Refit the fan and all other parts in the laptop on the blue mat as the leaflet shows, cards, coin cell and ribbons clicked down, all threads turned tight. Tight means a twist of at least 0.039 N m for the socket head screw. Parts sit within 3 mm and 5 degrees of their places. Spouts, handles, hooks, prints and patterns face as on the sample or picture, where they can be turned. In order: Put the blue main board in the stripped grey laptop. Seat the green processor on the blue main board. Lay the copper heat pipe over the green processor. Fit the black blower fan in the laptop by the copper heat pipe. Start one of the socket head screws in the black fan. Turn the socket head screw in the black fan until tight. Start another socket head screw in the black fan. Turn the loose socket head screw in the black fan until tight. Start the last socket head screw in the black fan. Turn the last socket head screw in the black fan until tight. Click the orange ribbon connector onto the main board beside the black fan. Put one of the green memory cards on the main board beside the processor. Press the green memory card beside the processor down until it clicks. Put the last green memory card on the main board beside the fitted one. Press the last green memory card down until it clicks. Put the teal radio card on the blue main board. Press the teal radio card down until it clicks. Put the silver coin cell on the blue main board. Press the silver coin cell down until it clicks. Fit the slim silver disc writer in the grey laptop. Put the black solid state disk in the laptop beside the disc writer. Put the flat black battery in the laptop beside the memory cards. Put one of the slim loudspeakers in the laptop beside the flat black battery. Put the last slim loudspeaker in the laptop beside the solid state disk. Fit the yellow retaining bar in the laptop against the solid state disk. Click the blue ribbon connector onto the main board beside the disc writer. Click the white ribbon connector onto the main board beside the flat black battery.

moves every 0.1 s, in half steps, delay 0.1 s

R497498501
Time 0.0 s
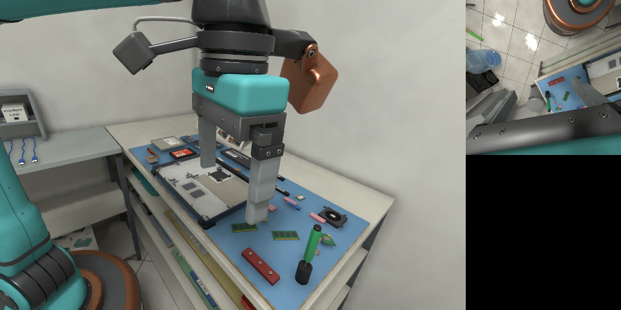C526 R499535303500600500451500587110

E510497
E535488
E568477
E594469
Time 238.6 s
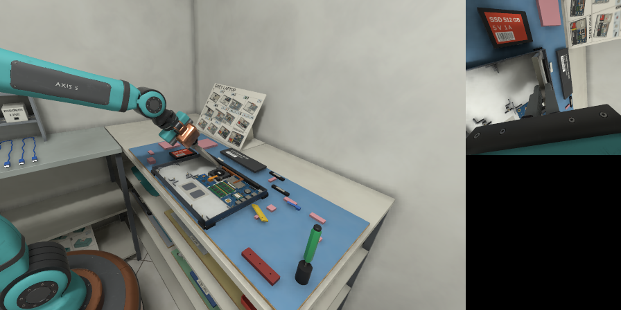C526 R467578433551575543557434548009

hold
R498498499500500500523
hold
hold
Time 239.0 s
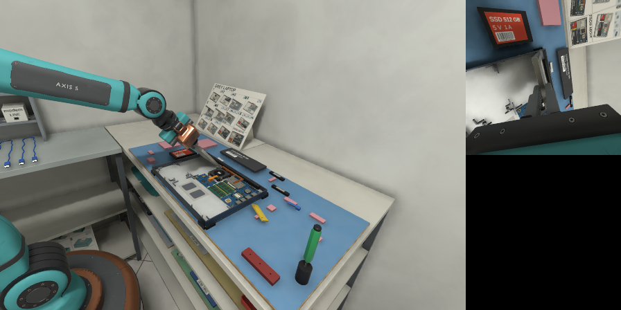C526 R467578433551575543557434548021

hold
R498498499500500500524
hold
hold
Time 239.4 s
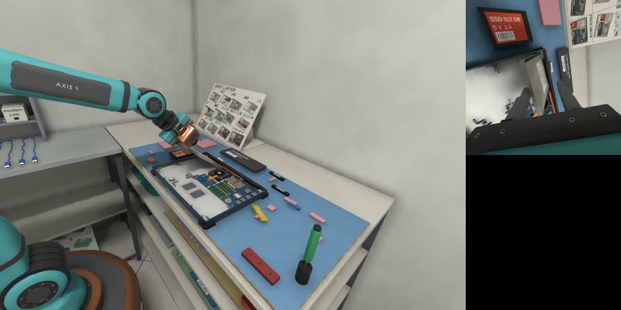C526 R467578433551575542557434548056

hold
R498500499
R495508496497500503500
R491520492
R486532488
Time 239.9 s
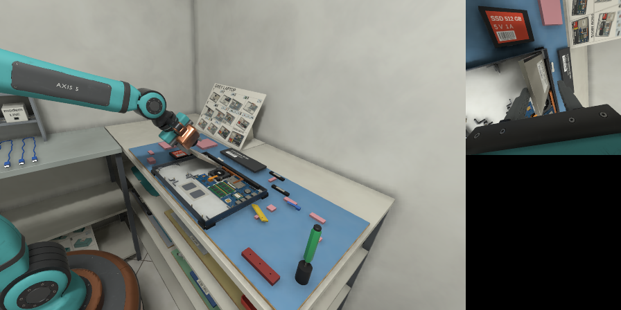C526 R467580433550576542558435549056

R483538486
R483544486
R488544490
R491542492
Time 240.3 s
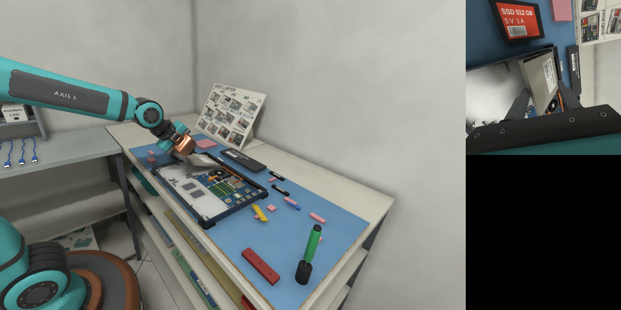C526 R464587431550576542558435549056

R494534495
R494526495
R497518497494500508500
R499512502485500518500
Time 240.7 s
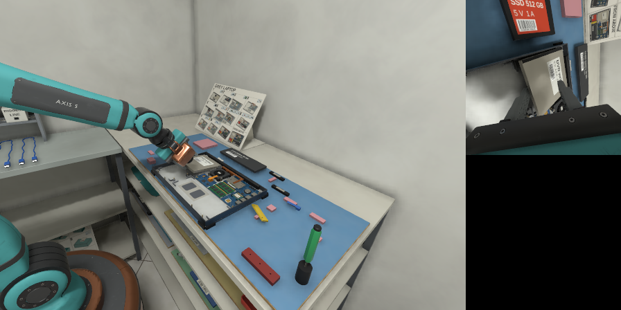C526 R463594430549577541559436550056

R502510504477500528500
R503510503473500532500
R502510501473500532500
R502510501473500532500
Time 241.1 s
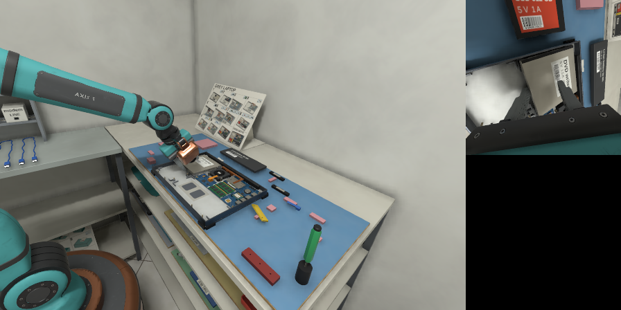C526 R464596430535589529568455558056

R500510500474500531500
R498510499477500527500
R498508499481500523500
R498504499487500515500
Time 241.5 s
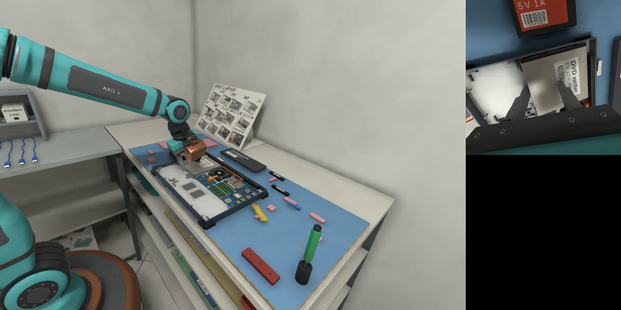C526 R464599430517598514575478563056

R498502499492500509500
hold
hold
hold
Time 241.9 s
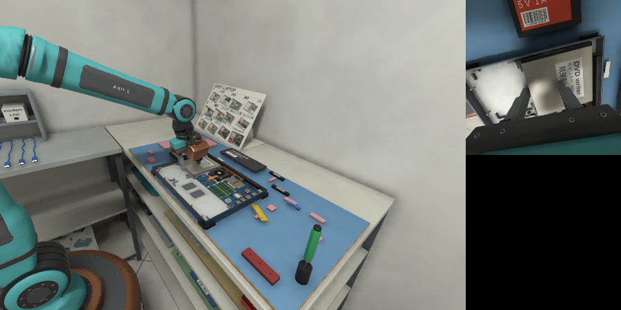C526 R464599430511599509576486564056

R498490499
R498482499
R498472499
R497470500500496500500
R493470515499480502500
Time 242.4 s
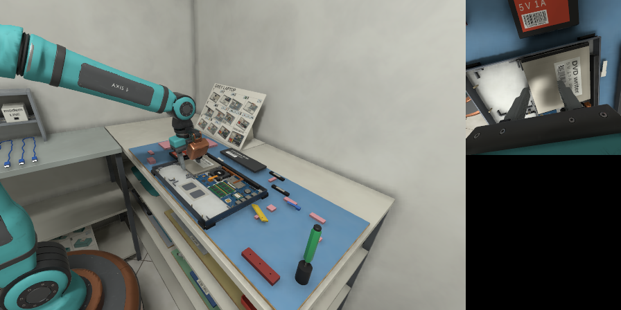C526 R464597430511599509576486564056

R484472531497460503523
R476480546496438504500
R473488553496420504500
R471494552492410503500
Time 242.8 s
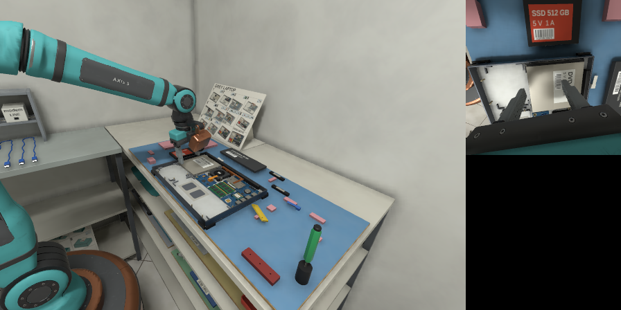C526 R461592436506599509554489583079

R472496552492406502500
R474498550492406503500
R473498548492406502500
R474498549492406500500
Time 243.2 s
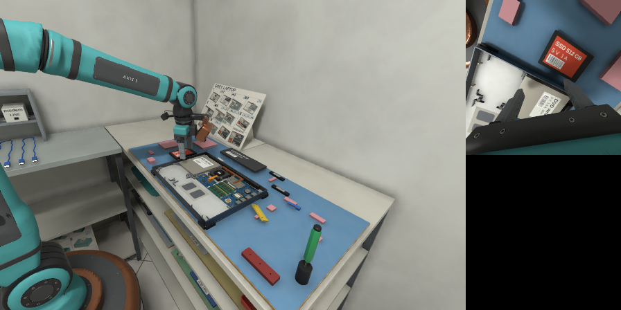C526 R456592445501600506504494600079

R474500549494410497500
R476502549497424497500
R479504543496442498500
R483504532498466499500
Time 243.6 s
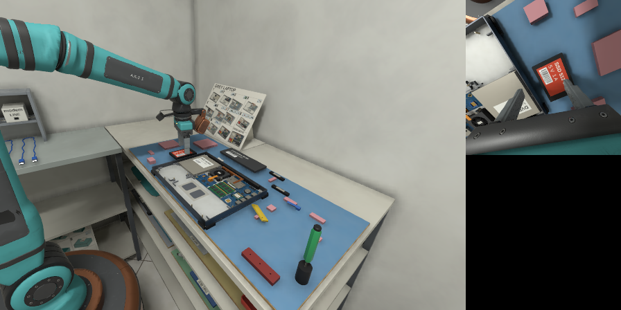C526 R451592456500600501445499583079

R489504522500482500500
R493504512500494500500
R496502505
hold
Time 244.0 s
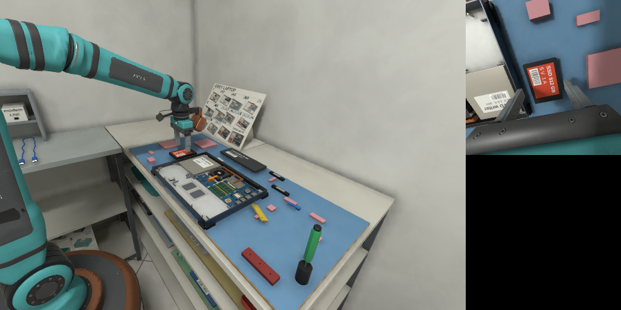C526 R449593460500600500435500576079

hold
hold
R498512499
R498524499
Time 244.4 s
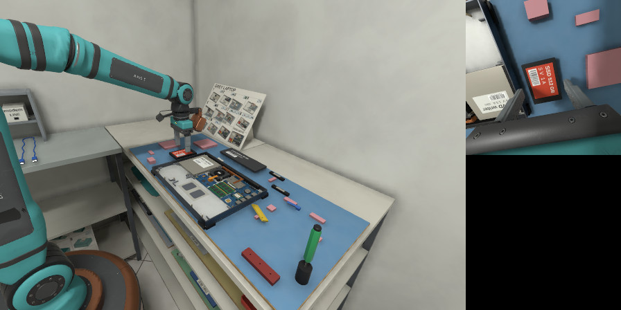C526 R449594460500600500435500576079

R498528499
R500520497
R500514497
hold
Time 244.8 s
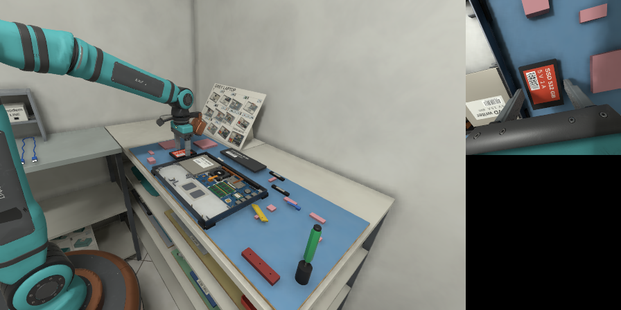C526 R449599460500600500435500576079

R498502499
hold
R498498499501500498487
hold
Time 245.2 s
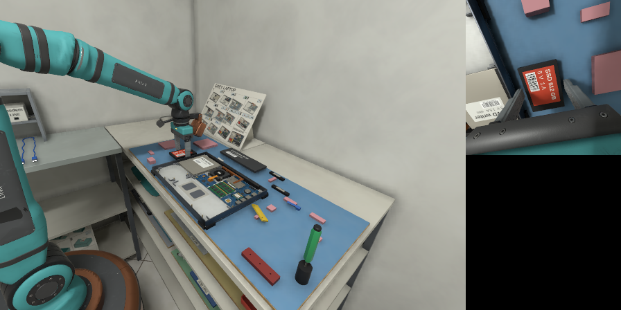C526 R449600460500600500435500576079

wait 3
R500498497500500500495
hold
hold
R500490497
R500480497500502500500
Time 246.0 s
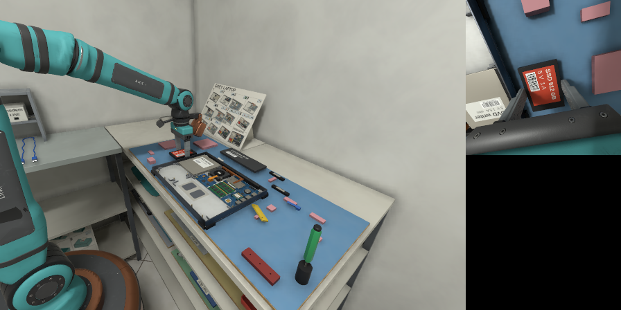C526 R449599460500600500435500576069

R499468489500514500500
R498462477500530500500
R498464455500554500500
R498470437500574500500
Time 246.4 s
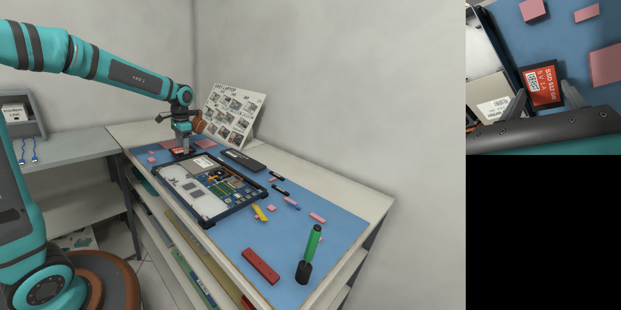C526 R449593457500600500450500587069

R499482426500590500500
R498490421500598500500
R498496421500600500500
R498498422500600500500
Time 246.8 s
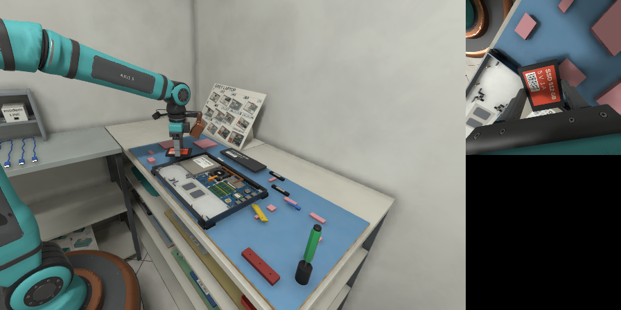C526 R449591444500600501501499600069

R498498420498600500500
R498498420498596501500
R499502424497580499500
R498504435499560498500
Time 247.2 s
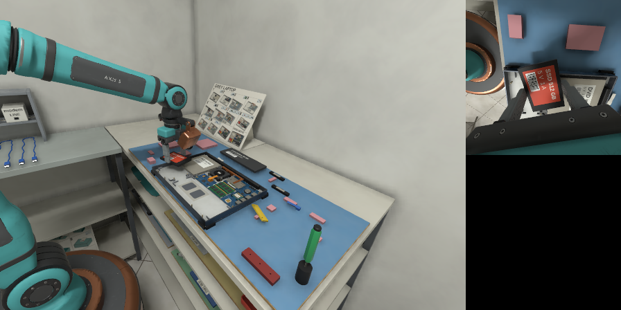C526 R449592428500600501565500576069

R498508452499536498500
R500506469
R498506485
R498504493
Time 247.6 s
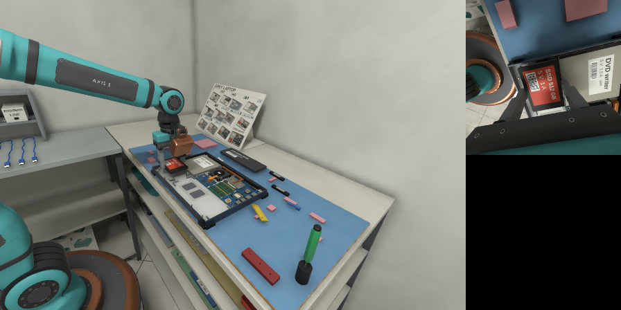C526 R449593421501600500576500564069

R498502499500500500500
hold
R498498499
hold
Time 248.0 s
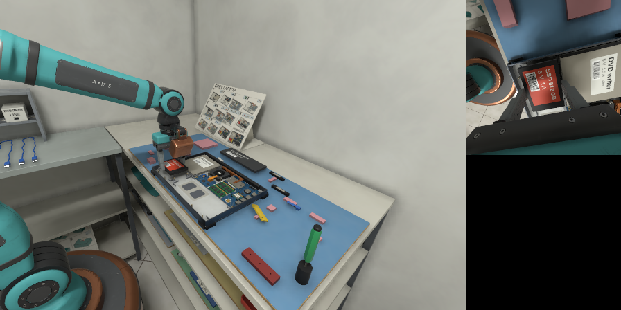C526 R449594421500600500576500564069

hold
hold
R500502500
R500504500
R498508499
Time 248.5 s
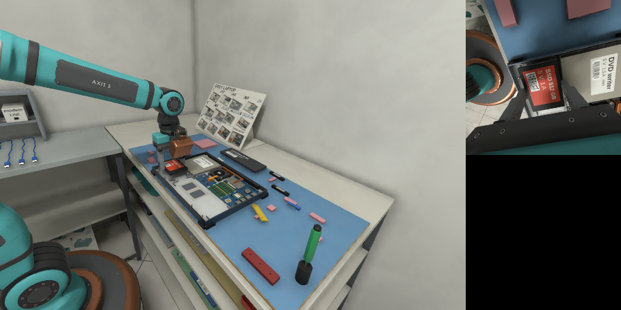C526 R449595421500600500576500564069

R498508499
R498508499
R498508499
R500508497
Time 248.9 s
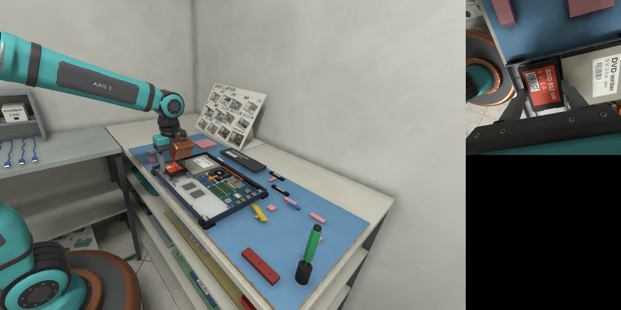C526 R449596421500600500576500564069

R500508497
R498506499
R498504499
hold
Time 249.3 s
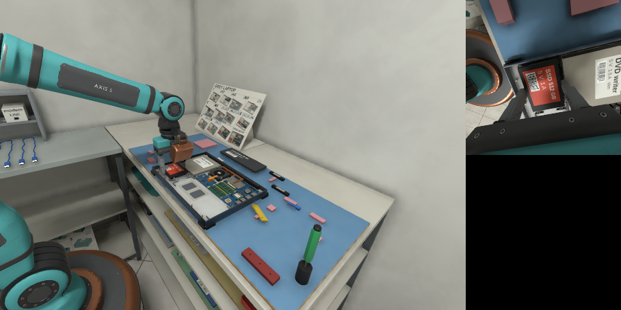C526 R449598421500600500576500564069

R498500499500500500510
R498500499500500500505
hold
hold
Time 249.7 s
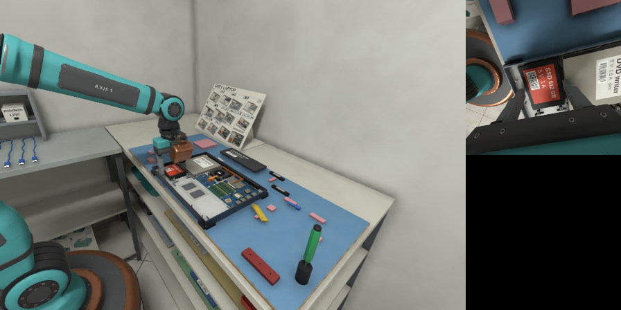C526 R449598421500600500576500564074

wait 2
R498488499
R500478500
R512468505
R528468513500500500506
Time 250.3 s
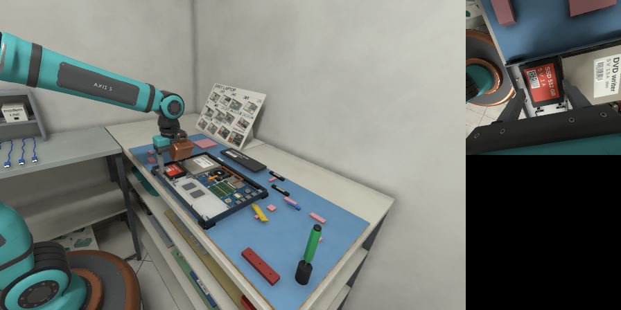C526 R449595421500600500576500564074

R559474529
R586484541
R608492552
R617496557
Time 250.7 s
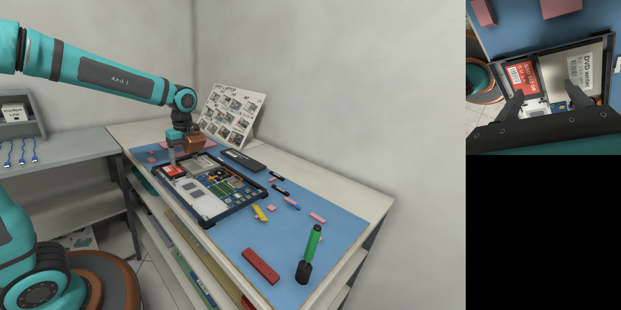C526 R461592427500600500576500564080

R620496559
R620498559
R621498558
R621498558
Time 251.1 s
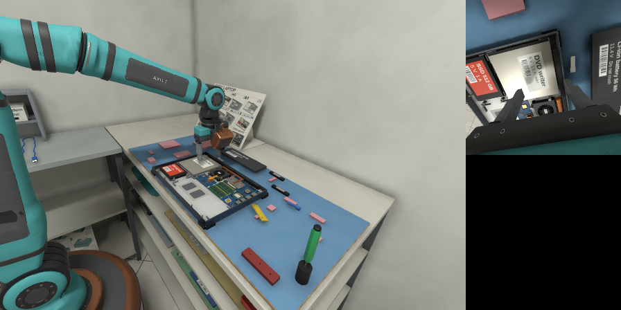C526 R484592438500600499576501564080

R617498557
R610500553
R590502542
R569504532
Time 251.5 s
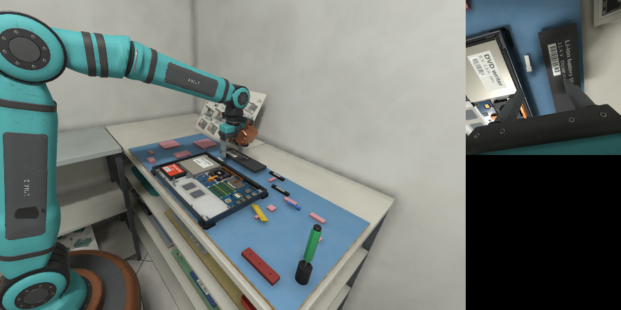C526 R506592449500600499576501564080

R543504520
R527504512
R512504505
R504502501
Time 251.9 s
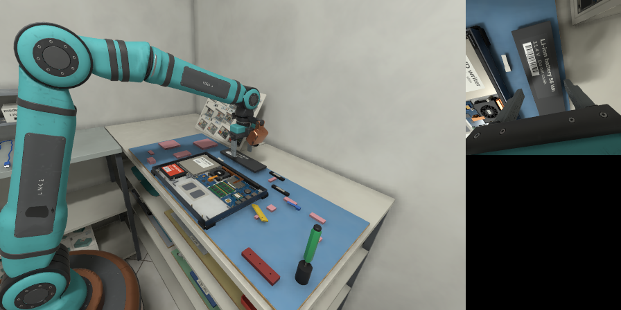C526 R514593453500600500576500564080

R500502500
hold
R498498499502500501500
hold
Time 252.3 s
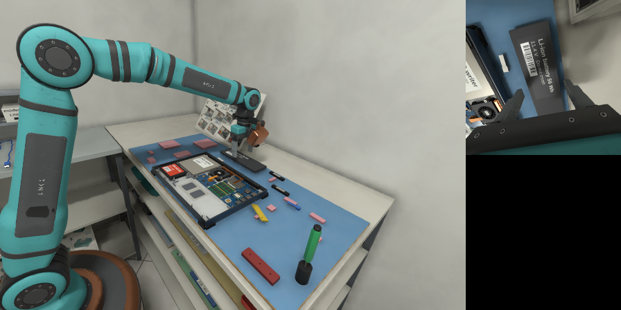C526 R514594453500600500576500564080

hold
R498510499
R498522499
R498526499
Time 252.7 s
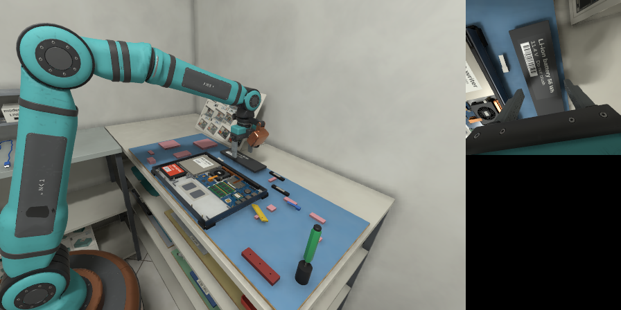C526 R514595453500600500576500564080

R498518499
R498510499
R498506499
hold
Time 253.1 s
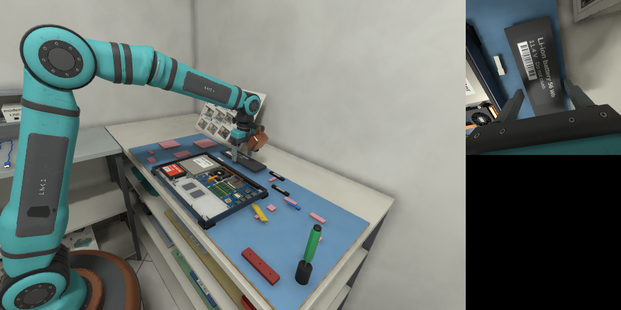C526 R514599453500600500576500564080

hold
R498496499500500500486
hold
hold
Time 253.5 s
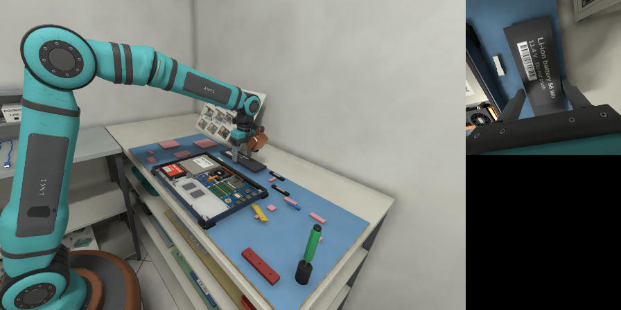C526 R514599453500600500576500564070

hold
hold
R498498499500500500496
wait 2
R498490499
R498480496
R493466489
R487460476
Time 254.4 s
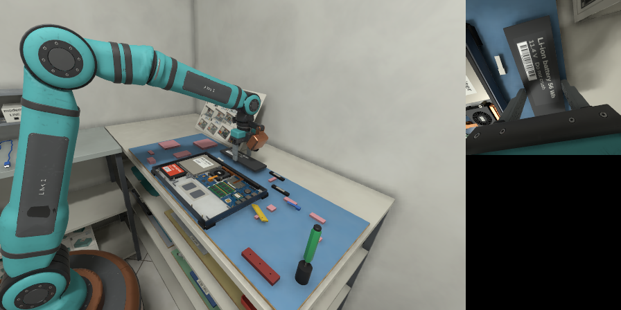C526 R514597453499600500576500564070

R470460446
R453468413
R439480389
R434490379
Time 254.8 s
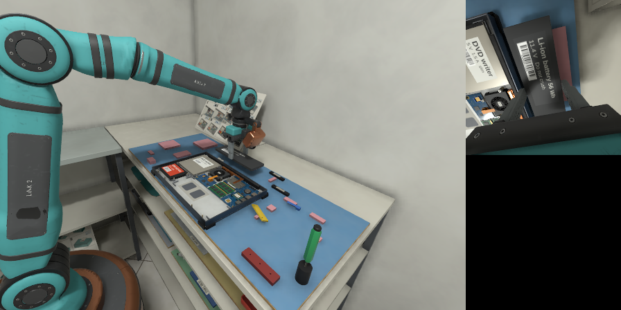C526 R507591439500600501576500564070

R433496375498500499500
R431496374
R431496374
R431496374
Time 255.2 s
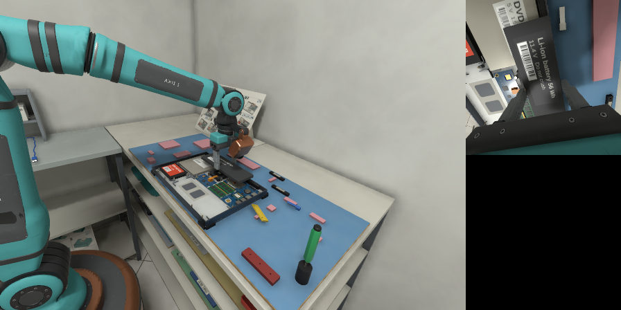C526 R494591415500600500576499564070

R431496377
R435496382
R445500401
R456504421
